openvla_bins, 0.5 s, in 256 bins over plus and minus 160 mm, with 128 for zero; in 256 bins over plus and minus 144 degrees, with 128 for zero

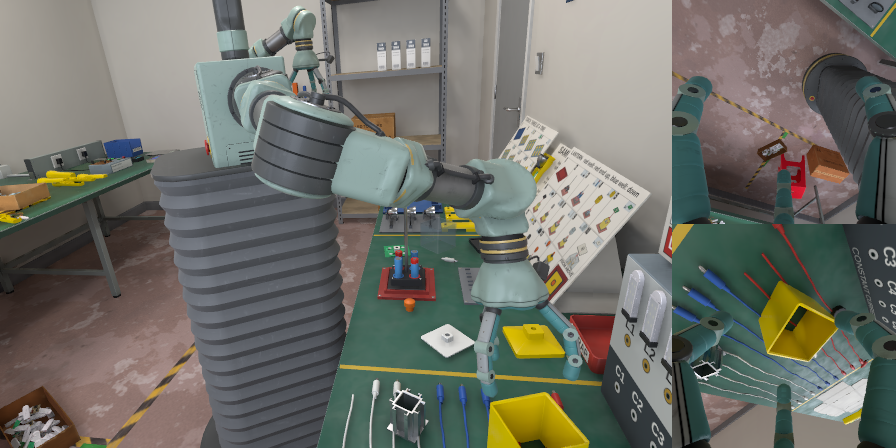R 245 195 553, 13 99 4, 12 3 -99, 110, tips 0 -63 147, 54 31 147, -55 32 147. L -94 -448 1427, 8 93 37, 75 18 -63, 142, tips 0 82 147, 71 -41 147, -71 -41 147. Base. Camera 532, -8 -93 -37

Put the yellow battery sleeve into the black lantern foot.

131 155 128 128 128 128 197 128 128 128 128 128 128 128 128 128 128 128 128 128 128 128 255 128 128 128 128 128 128 128 128 128 128 128 128
